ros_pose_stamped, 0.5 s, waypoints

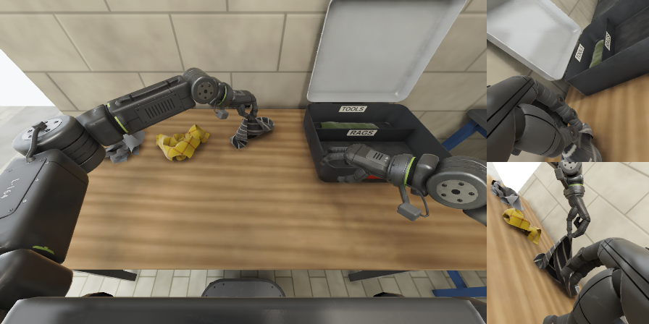R 389 -228 182, 31 30 -90, 64 64 43, 44, tips 13 11 104, 20 68 105, 5 68 105, -8 33 56, -18 33 50. L 602 -22 177, 14 -24 -96, -49 83 -27, 0, tips 13 -41 101, 20 -45 104, 5 -42 103, -9 -36 47, -18 -35 43. Base. Head 0 52. Camera 128 -1 548, 61 0 -79, 0 -100 0
right_pose: {position: {x: 0.3888, y: -0.2278, z: 0.1817}, orientation: {x: 0.372, y: 0.902, z: 0.202, w: 0.087}}
right_gripper: {position: 0.0444}
right_thumb: {thumb_x: 0.0125, thumb_y: 0.0109, thumb_z: 0.1042}
right_index: {index_x: 0.0198, index_y: 0.0681, index_z: 0.1053}
right_middle: {middle_x: 0.0051, middle_y: 0.0676, middle_z: 0.1049}
right_ring: {ring_x: -0.0081, ring_y: 0.0335, ring_z: 0.0557}
right_little: {little_x: -0.0176, little_y: 0.0326, little_z: 0.0498}
left_pose: {position: {x: 0.6017, y: -0.0223, z: 0.1771}, orientation: {x: -0.260, y: 0.956, z: -0.133, w: 0.037}}
left_gripper: {position: 0.0000}
left_thumb: {thumb_x: 0.0134, thumb_y: -0.0411, thumb_z: 0.1010}
left_index: {index_x: 0.0199, index_y: -0.0450, index_z: 0.1045}
left_middle: {middle_x: 0.0046, middle_y: -0.0423, middle_z: 0.1029}
left_ring: {ring_x: -0.0088, ring_y: -0.0358, ring_z: 0.0470}
left_little: {little_x: -0.0183, little_y: -0.0350, little_z: 0.0427}
base: {forward: 0.0000, left: 0.0000, turn_left: 0.000}
head: {pan: 0.000, tilt: 0.907}

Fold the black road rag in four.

right_pose: {position: {x: 0.3889, y: -0.2281, z: 0.1816}, orientation: {x: 0.372, y: 0.902, z: 0.202, w: 0.088}}
right_gripper: {position: 0.0443}
right_thumb: {thumb_x: 0.0127, thumb_y: 0.0107, thumb_z: 0.1042}
right_index: {index_x: 0.0198, index_y: 0.0679, index_z: 0.1053}
right_middle: {middle_x: 0.0051, middle_y: 0.0675, middle_z: 0.1049}
right_ring: {ring_x: -0.0082, ring_y: 0.0334, ring_z: 0.0562}
right_little: {little_x: -0.0180, little_y: 0.0332, little_z: 0.0494}
left_pose: {position: {x: 0.5662, y: -0.0044, z: 0.2576}, orientation: {x: -0.234, y: 0.947, z: -0.215, w: 0.052}}
left_thumb: {thumb_x: 0.0147, thumb_y: -0.0524, thumb_z: 0.0954}
left_index: {index_x: 0.0178, index_y: -0.0363, index_z: 0.1006}
left_middle: {middle_x: 0.0043, middle_y: -0.0371, middle_z: 0.1002}
left_ring: {ring_x: -0.0085, ring_y: -0.0356, ring_z: 0.0472}
left_little: {little_x: -0.0179, little_y: -0.0350, little_z: 0.0426}
